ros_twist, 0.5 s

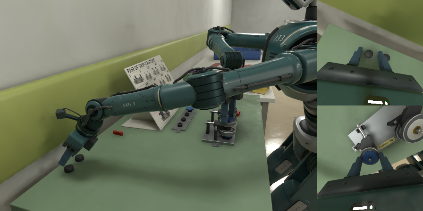R 266 106 948, 0 -1 -100, -33 -94 0, 50. L 719 452 902, 61 12 -79, 18 -98 -1, 45. Base. Camera 213 946 1290, 34 -88 -34, -94 -35 -4

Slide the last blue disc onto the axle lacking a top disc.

right_twist: {linear: {x: 0.045, y: -0.019, z: 0.040}, angular: {x: 0.00, y: 0.02, z: 0.15}}
right_gripper: {position: 0.050}
left_twist: {linear: {x: 0.000, y: 0.000, z: 0.000}, angular: {x: 0.00, y: 0.00, z: 0.00}}
left_gripper: {position: 0.045}
cmd_vel: {linear: {x: 0.000, y: 0.000}, angular: {z: 0.000}}
